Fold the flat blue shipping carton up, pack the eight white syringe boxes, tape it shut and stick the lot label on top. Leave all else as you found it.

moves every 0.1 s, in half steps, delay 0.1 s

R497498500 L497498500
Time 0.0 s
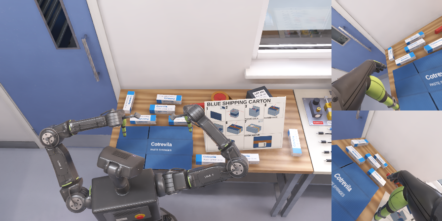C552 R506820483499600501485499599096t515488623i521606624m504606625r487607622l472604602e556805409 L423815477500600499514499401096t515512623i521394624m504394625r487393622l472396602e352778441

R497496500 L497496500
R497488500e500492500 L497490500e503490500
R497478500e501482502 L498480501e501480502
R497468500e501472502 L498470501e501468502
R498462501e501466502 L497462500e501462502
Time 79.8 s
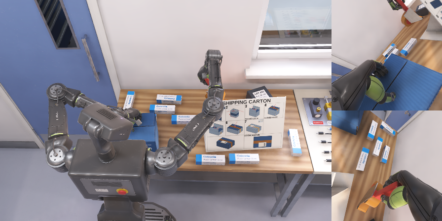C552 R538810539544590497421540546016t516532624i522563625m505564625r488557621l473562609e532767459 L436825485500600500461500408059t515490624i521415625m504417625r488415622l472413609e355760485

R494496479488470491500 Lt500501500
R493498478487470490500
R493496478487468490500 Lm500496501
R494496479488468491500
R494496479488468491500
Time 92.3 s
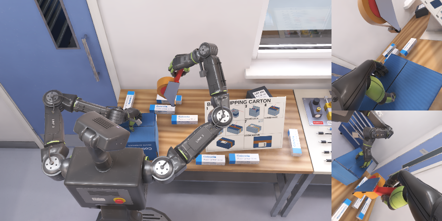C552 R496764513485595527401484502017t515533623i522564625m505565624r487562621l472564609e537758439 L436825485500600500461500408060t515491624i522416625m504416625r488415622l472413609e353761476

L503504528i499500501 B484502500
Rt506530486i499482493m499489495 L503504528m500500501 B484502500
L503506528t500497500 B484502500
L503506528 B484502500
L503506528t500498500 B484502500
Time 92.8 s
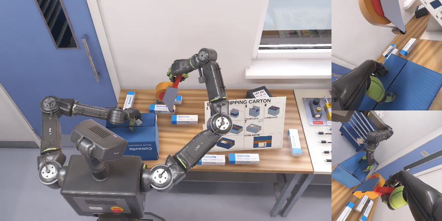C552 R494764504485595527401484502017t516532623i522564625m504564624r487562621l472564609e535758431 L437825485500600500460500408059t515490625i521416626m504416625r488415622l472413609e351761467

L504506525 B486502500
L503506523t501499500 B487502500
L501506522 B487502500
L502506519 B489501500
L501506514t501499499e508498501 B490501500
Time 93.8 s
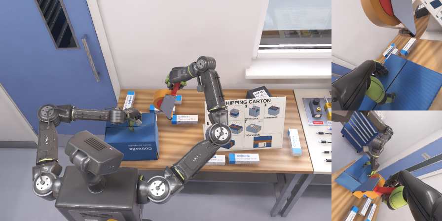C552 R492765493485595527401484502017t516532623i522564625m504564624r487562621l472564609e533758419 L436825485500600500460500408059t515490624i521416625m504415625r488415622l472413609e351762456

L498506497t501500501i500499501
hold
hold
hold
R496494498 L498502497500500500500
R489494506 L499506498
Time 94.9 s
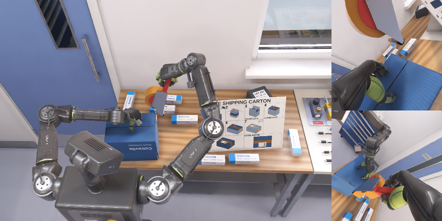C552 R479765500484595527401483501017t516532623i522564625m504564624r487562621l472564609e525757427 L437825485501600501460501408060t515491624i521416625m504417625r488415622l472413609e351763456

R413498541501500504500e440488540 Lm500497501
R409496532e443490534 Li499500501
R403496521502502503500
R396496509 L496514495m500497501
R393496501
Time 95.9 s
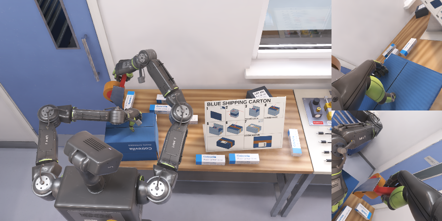C552 R426766511482594527402481501017t516532623i521564625m503564624r487562621l472564609e495752442 L436826485501600500460501408060t515491624i521415626m504416625r488415622l472413609e351763456

R399494496e424490513
R407496483e440490508 Li500499500m499497501
R414498470500500500500e454492502
R425496454502500499500e470486500
R431496442500500497500
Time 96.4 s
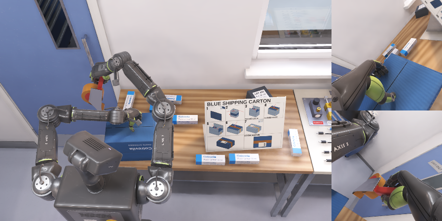C552 R399766508482595527402481501017t515532623i521564625m503564624r487562621l472564609e478750445 L436826485501600500460501408060t516490624i521416625m504415625r488415622l472413609e351763456

R434496440500500497500 Lm499498501
R436500443500500497500 Lt500499500
R448512452500500497500 Lt500499501
R464526462500500497500
R479546473499500496500 L499514496t499500501m499499501
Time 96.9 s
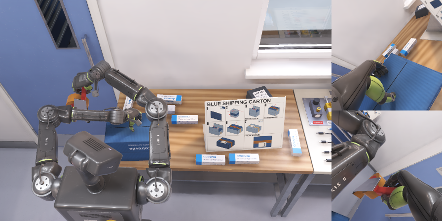C552 R381767494486595527401486501017t516533623i521564625m503564624r487562621l472564609e472746444 L436826485501600500460501408060t515490624i521416625m504415625r488415622l472413609e351763456

R495556484499500496500e506512505
R510546490501500494500
R521530494501500492500
R530514500499500488500
R541504504499500486500
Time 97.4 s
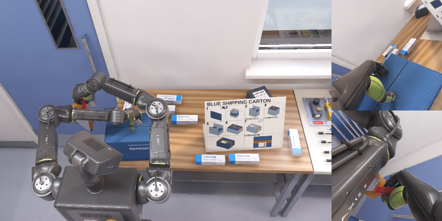C552 R380779490492596527400491501017t516533623i521564625m503564624r487562621l472564609e474747444 L436825485501600500460501408060t515490625i521416625m504415625r488415622l472413609e351763456

R543498507501500484500 Lt499500499
R543496507501500484500
R542496506501498484500 Lm500499500
R538496504499500486500 Lt499500500
R526496501500500490500
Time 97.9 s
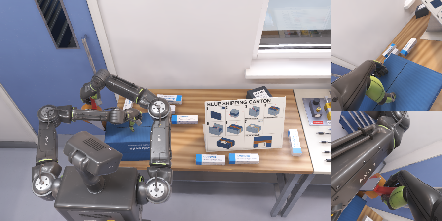C552 R392781492507596528400507501017t516533623i521566625m503564624r487562621l472564609e476746444 L436826485501600500460501408060t515491624i521416625m504415625r488415622l472413609e351763456

Rt501532484i499476491m501488495
R506498498499500496500t500533483 Lm500500501
Ri500475490m501488494
hold
hold
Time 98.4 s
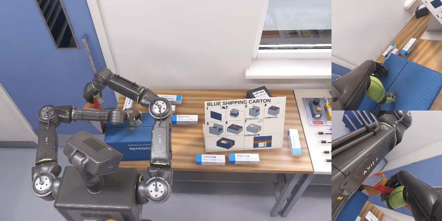C552 R395781492510596527401510501016t519534623i519567625m503563624r487562621l472564609e477745443 L436826485501600500460501408060t515491624i521416625m504415625r488415622l472413609e351763456

R511496494e500490497
R520496493t498533483
R526496491
R526498491
R526496491
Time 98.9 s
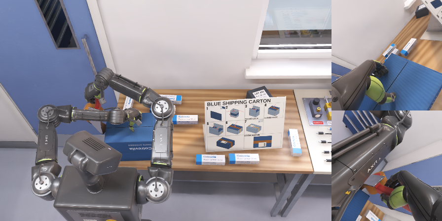C552 R397781491509596527400510501017t519534623i519567625m503564624r487562621l472564609e480744443 L436826485501600500460501408060t516491624i521416625m504415625r488415622l472413609e351763456

R524496492 Lt498501501m500500501
R518498494t496532483i501473490
hold
Rt494532483m502488495 Lt497500500
R506498498
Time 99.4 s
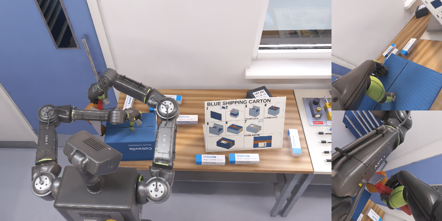C552 R400781490509596527400509501017t520534623i519568625m503563624r487562621l472564609e485745442 L436825485501600500461501408060t516491625i521416625m504416626r488415622l472413609e351763456

R508496497
R512488499499500496500t492533483 Lm499499500
R517478502
R518474504500500497500
R514474502500498500500
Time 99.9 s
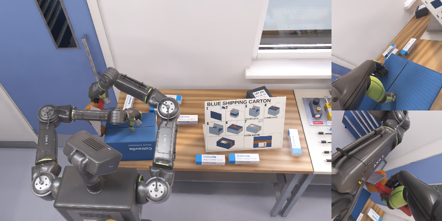C552 R402779491508596527400508501017t520534623i519568624m504563624r487562621l472564609e485744442 L436825485501600500461501408060t515491625i521416625m504416625r488415622l472413609e351763456

R498482494500498507500t491533482i501474491
R479488486501500514500e504502499
R467492480500500520500e506506501
R466492478500500520500 Lt498499499m500499501
R478484481499500518500t500534483i501479492
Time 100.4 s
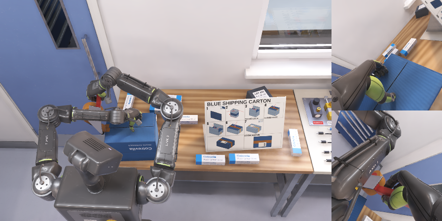C552 R398775489495596527400494501017t512533623i520564624m505564624r487562621l472564609e489745442 L437826485501600500461500408060t515491625i521416625m504416625r488415622l472413609e351763456

R492476483501500517500
R505464484502500516500t507535483i500485494
R518462484500500513500t508534484i498488495
R528474491499500508500t508533485i498489496m499487495 Lm501499501
R537488499499500506500
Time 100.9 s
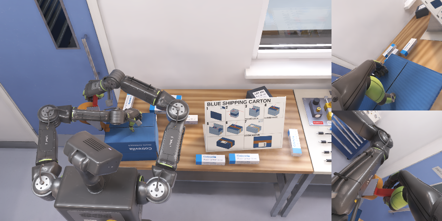C552 R396769485482594528402480501016t507532622i523560624m506565624r487562621l472564609e494747441 L437826485501600501461501408061t515492624i521416625m504416625r488415622l472413609e351763456

R541498501t508532486m499488495 Lt498498501
R540500503e530510493
R526498501t509531487e518502494 Lm500499502
Rt509530487
R499496498i498488495m501489495
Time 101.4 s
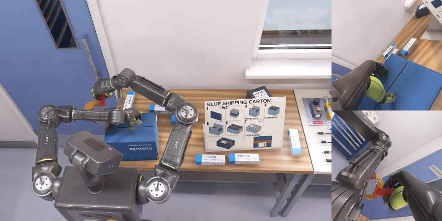C552 R406768485479594528403478501017t509531623i522562624m504564624r487562621l472564609e502749439 L436826485501600500461501408061t515492625i521416625m504416625r488415622l472413609e351763456

Lt498497500m500498501
hold
Rt508533485i499484494m500488495 Lm500498501
Rt508535483i499483493m500488494
R502496499t509538481i499479492m500484493r500496500l500496500
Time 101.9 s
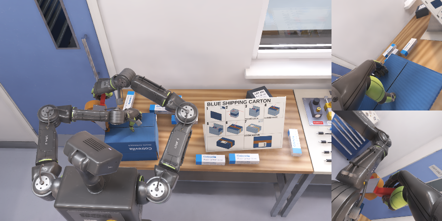C552 R406768485479594528402478501017t512532623i521563624m505564624r487562621l472564609e502749439 L436825485501600501461501408060t515491625i521416625m504416626r488415622l472413609e351763456

hold
Rm500485494
Rt508537482i498481493
Rt508535484i497482493m500486494
Rt507532486i497484494m500487494e499516506 Lt498497499m501498500
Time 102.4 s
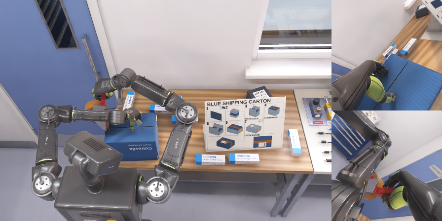C552 R406768485479594528402478501016t513532623i523563625m504563624r487558621l472560609e502749439 L436825485501600501461501408060t515491625i521416625m504416626r488415622l472413609e351763456

R500498497t507529488i498484494m500488494e494536515
Rt506527490i500485495m500489495e489552521
R499496498t505525491m501490495e486558521
Rt504524491i499486495m501491496e480556520
Rt503522492i499487495e476558518 Lm500499501
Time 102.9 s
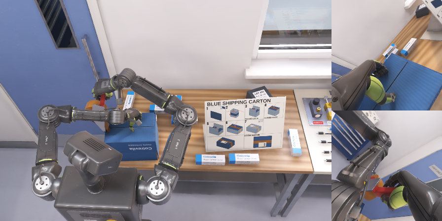C552 R406768485479594527403478501017t516532624i522564625m504562624r487558621l472560609e500758442 L436826485501600501461501408060t515491624i521416625m504415625r488415622l472413609e351763456

Rt503521493i499487496e471558517 Lt497497501
Rt503522492e467556515 Lm500499502
Rt503524491i499485495e461554515
Re454550512
Re460538510
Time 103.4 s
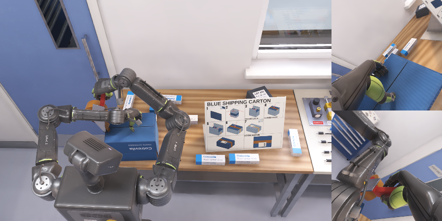C552 R406768485479594527403478501017t516532624i521564626m504562624r487558621l472560609e492774447 L436825485501600501461501408060t515490625i521416625m504415625r488415622l472413609e351763456

Rt503525491m500490496e465532507
R500496497
hold
hold
R502496496t503523491i499486495
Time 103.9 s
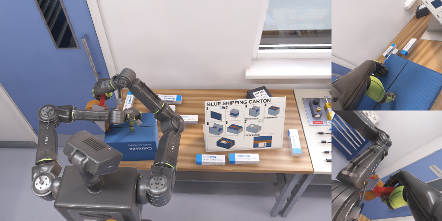C552 R406768486479594527403478502017t516532624i521564626m504562625r487558621l472560609e487779448 L436825485501600501461501408060t515490625i521416625m504415626r488415622l472413609e351763456

R508498491506500501500t503522492m501491496 Lt498498499
R515502486508500501500
R513506488508502501500
R508510491t502521493i499487496 Lm500499500
R504512495501500502500
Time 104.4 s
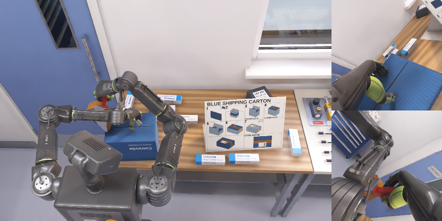C552 R408769484479592532402478501017t516532624i521564625m504562625r487558621l472560609e490781447 L436826485501600501461502408060t514490624i521416625m504415626r488415622l472413609e351763456

R503510498
R514512502 Lt499499501m500500501
R526514505
R535514506499500498500
R538514507t502522492m500491496 Lm501501500
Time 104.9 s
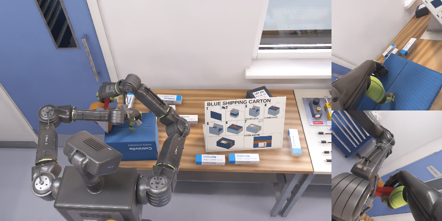C552 R412772484478592533403477501017t516532624i521564626m504562625r487558621l472560609e494784446 L436826485501600500461501408059t514490624i521416625m504415626r488415622l472413609e351763456

R538512504499500496500 Lt499500500
R537510502t501524491i500486495
R523506500
hold
Lt500500501
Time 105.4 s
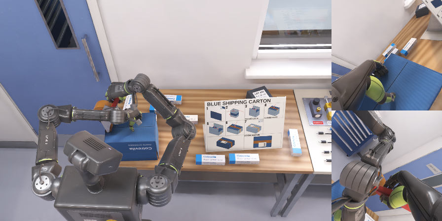C552 R421773485479592533403478501017t518531624i521564625m504560624r487558621l472560609e499786443 L436826485501600500461500408060t514490624i521416625m504416625r488415622l472413609e351763456

Rt499526490m500494497
R500500500 L498510494
L500492493
Rt498527489 L500472487502504499500m499500500
L505458471502514499500
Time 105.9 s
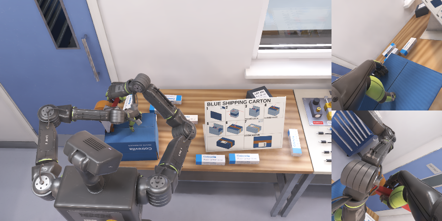C552 R421774485479592533403478501017t518531624i521564625m504561623r487558621l472560609e500786443 L436825485500600499461499408060t515490625i521416625m505416626r488415622l472413609e351762456

L508458451501522502500t500500499
L512460436501528502500
R503500498t499528488i499485495m501493497 L509462433500530500500e488476491
R514500502500500490500 L490468437500530500500
R529498505499500483500t498528488 L468474444500530500500
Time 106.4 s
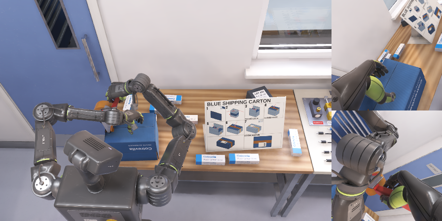C552 R421773485479592533402478501017t517531624i521564625m504561623r487558621l472560609e500786443 L438816474500600500445500417060t515490624i521416625m504416625r488415622l472413609e349756454

R541496504501500484500i500484495 L447478450500530500500
R547500502500500490500 L435480451498530501500
R554502499 L431482452498530501500
R559504498 L436484456500526500500
R555504496 L462490473500516500500e453498475
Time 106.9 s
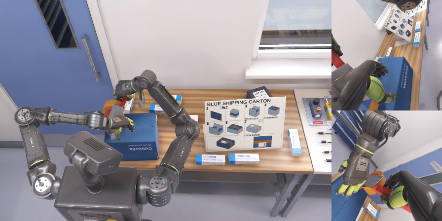C552 R433773486487594533401485501017t518531624i521564625m504561623r487558621l472560609e505784442 L425809459500600500422500438060t515490624i521416625m504416625r488415622l472413609e330755448

R548504496 L488496491498506501500
R542504499t497529487
R536504501
R520504500
hold
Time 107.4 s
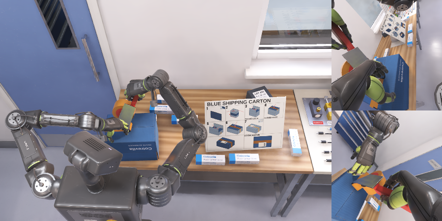C552 R445773486487594533401485501017t517531624i521564625m504561623r487558621l472560609e512785438 L420808455500600500417500444060t515490624i521416625m504416625r488415622l472413609e324755445

Rt498531486i499483495
Rt498532486m500492497
R499502496
R492492493t498531487
R483482488
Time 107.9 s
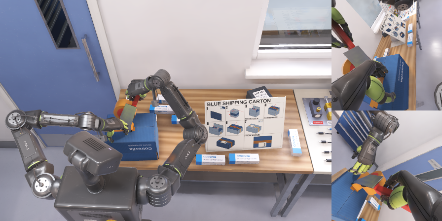C552 R445773486487594533401485501017t517531624i521564625m504561623r487558621l472560609e512785438 L420808455500600500418500443060t515490624i521416625m504416625r488415622l472413609e324755445

R475478487t498529487i499484495m501492497
R466478488500500500500t500526489i499486495
R451478492502500506500t503524491i499489496
R441484495503500510500t503522492
R435488497502500513500i500490497m500491497
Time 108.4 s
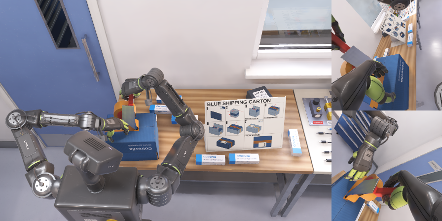C552 R438769484487594532401485501017t512532624i521563625m505564625r487559621l472560609e507781441 L420808456500600500418500443060t515490624i521416625m504416625r488415622l472413609e324755445

R439490499500500513500t504521493
R462492499500500510500i500491497
hold
hold
Rt504521492 L502498496
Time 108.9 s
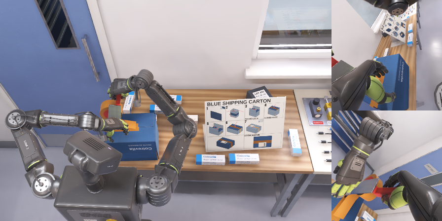C552 R425767484479592533403478501017t513531624i522563625m505563625r487558621l472560609e501782443 L420808456500600500418500443060t515490624i521416625m504416625r488415622l472413609e324755445

hold
Rt504523492i499490497
Rt504525491i499488496m500490496
R501496494t504526490
Rt504525490
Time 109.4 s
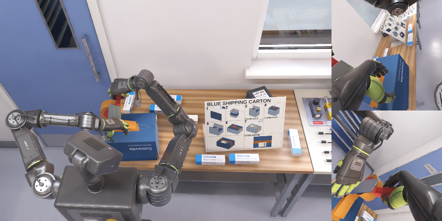C552 R425767484479592533403478501017t514532624i522563625m505563625r487558621l472560609e501783443 L420808455500600500418500443060t515490624i521416625m504416625r488415622l472413609e324755445

hold
R500494497
Rt504524491
R501502494501500502500
R503512488506500501500
R505520486t504523492i498489497m500491496
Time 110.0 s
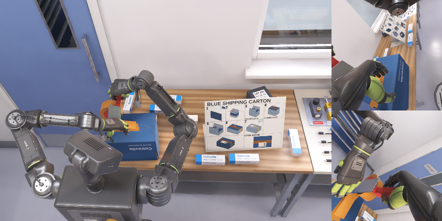C552 R425768484479592534403478501017t515532624i522563625m505563625r487558621l472560609e501783443 L420808455500600500418500443060t515490624i521416625m504416625r488415622l472413609e324755445

R503520490
R500514497501500494500t504522492
R497512500501500484500t504520492
R501512502498500481500t503519493i500488496m500491496
R515514503498500487500t503520493i500487496
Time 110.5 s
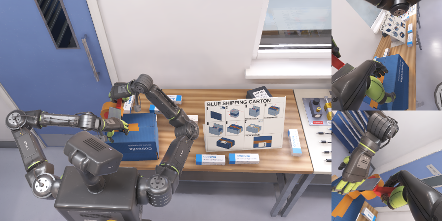C552 R426771482483592536402482500017t516532624i521565626m504563625r487558621l472560609e503784443 L420808455500600500418500443060t515490624i521416625m504416625r488415622l472413609e324755445

R528514504498500491500t503524491i500485495
R537514502t503528489i499484495m500491497
R538512501t502529487m500492497
R536510501t501530487
R536508501t500529488m501494498
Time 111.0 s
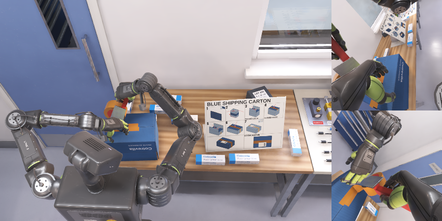C552 R434772483488592536401487501016t519531624i520564625m503561624r487558621l472560609e506784441 L420808455500600500418500443060t515490624i521416625m504416625r488415622l472413609e324755445

R536508498498500494500
R529506498t499527489i501486496
Rt498525490i501487496
R506508498t498524491m500494498
Rm500495498
